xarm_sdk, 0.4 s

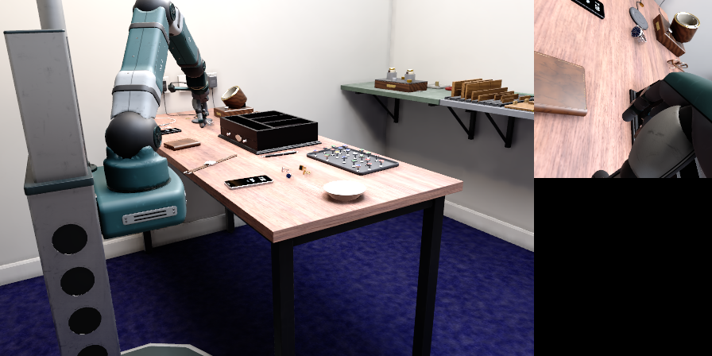R 385 563 99, 7 -5 -100, 41 91 -2, 44, tips 15 7 120, 15 88 123, 6 44 74. Base. Camera -80 -1011 419, 39 87 -31, 91 -42 -3
arm.set_servo_cartesian([384.8, 563.4, 99.0, -178.9, 4.7, 155.6])
arm.set_gripper_position(387)
arm.move_thumb(15.3, 7.1, 119.9)
arm.move_index(15.1, 88.1, 122.9)
arm.move_middle(6.3, 43.6, 74.4)
base.move(0.0, 0.0, 0.0)

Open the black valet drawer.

arm.set_servo_cartesian([418.6, 518.0, 110.5, -182.5, 14.9, 162.7])
arm.set_gripper_position(156)
arm.move_thumb(16.8, 25.1, 106.3)
arm.move_index(16.7, 69.9, 107.4)
arm.move_middle(6.2, 43.3, 74.0)
